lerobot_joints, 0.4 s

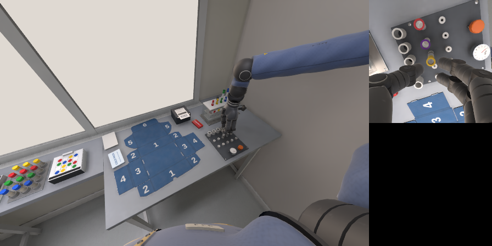R joints 121 53 -130 124 -69 6 -22, 618 -341 108, 1 0 -100, -100 3 -1, 22, tips 0 -23 177, 15 22 178, -15 22 178. Torso joints 750. Base. Camera 136 -19 669, 70 -10 -71, -14 -99 0
{"j1.pos": 121.0, "j2.pos": 53.4, "j3.pos": -129.8, "j4.pos": 124.5, "j5.pos": -68.6, "j6.pos": 6.3, "j7.pos": -22.2, "grip.pos": 15, "thumb_x.pos": 0.0, "thumb_y.pos": -23.2, "thumb_z.pos": 176.9, "index_x.pos": 15.2, "index_y.pos": 21.7, "index_z.pos": 178.2, "middle_x.pos": -15.2, "middle_y.pos": 22.0, "middle_z.pos": 178.2, "t1.pos": 750.2, "forward.pos": 0.0, "left.pos": 0.0, "turn_left.pos": 0.0}

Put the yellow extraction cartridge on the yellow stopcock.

{"j1.pos": 116.8, "j2.pos": 54.3, "j3.pos": -127.7, "j4.pos": 123.7, "j5.pos": -68.8, "j6.pos": 4.1, "j7.pos": -23.4, "grip.pos": 15, "thumb_x.pos": 0.0, "thumb_y.pos": -23.2, "thumb_z.pos": 176.8, "index_x.pos": 15.2, "index_y.pos": 21.7, "index_z.pos": 178.2, "middle_x.pos": -15.2, "middle_y.pos": 21.7, "middle_z.pos": 178.2, "t1.pos": 749.6, "forward.pos": 0.0, "left.pos": 0.1, "turn_left.pos": 0.0}
